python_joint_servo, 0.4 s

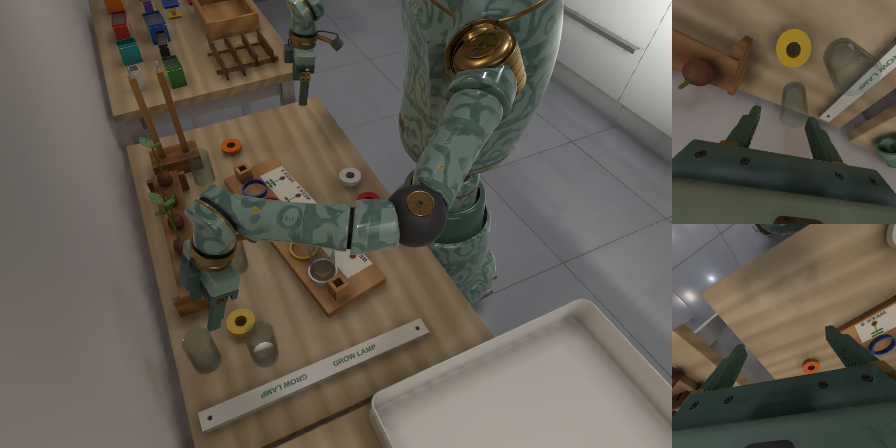R joints 104 42 -105 129 104 -92 112, 402 -143 141, 14 2 -99, -8 100 1, 110. L joints 71 56 -57 73 88 -94 70, 608 490 127, 29 16 -94, -49 87 0, 62. Torso joints 278. Base. Camera 422 918 821, -7 -65 -76, -99 12 -1
right.servo_j([1.817, 0.725, -1.833, 2.257, 1.817, -1.610, 1.960])
right.gripper.move(0.110)
left.servo_j([1.243, 0.981, -0.999, 1.273, 1.535, -1.637, 1.223])
left.gripper.move(0.062)
torso.move(0.278)
base.move(0.000, 0.000, 0.000)

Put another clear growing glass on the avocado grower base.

left.servo_j([1.234, 0.966, -0.990, 1.170, 1.496, -1.582, 1.183])
left.gripper.move(0.078)
